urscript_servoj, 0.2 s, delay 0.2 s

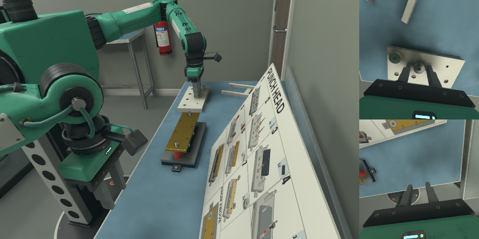R joints 93 71 -87 120 93 -95 -131, 477 -361 133, -1 -1 -100, -1 -100 1, 35. L joints 99 54 -111 117 89 -76 61, 506 258 32, -1 0 -100, 0 -100 0, 42. Torso joints 604. Base. Camera 708 -582 454, -29 79 -54, 96 26 -13
servoj([1.6180, 1.2470, -1.5138, 2.0943, 1.6315, -1.6588, -2.2804]) # right
rq_move(175) # right
servoj([1.7237, 0.9454, -1.9338, 2.0356, 1.5492, -1.3241, 1.0734]) # left
rq_move(158) # left
set_torso([0.604])
set_base([0.000, 0.000, 0.0000])

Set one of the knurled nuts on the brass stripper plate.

servoj([1.7240, 0.9444, -1.9335, 2.0365, 1.5500, -1.3251, 1.0750]) # left
rq_move(216) # left
set_base([0.000, 0.000, 0.0001])
